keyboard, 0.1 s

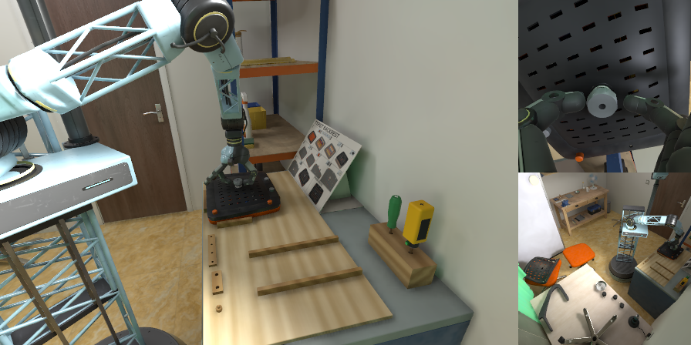R -119 506 975, -2 100 0, -99 -3 17, 49, tips 0 -37 158, 30 125 157, 0 35 160, -30 118 163. Base. Camera 588, -2 43 90, 100 5 0

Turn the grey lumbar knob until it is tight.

> q9 x1
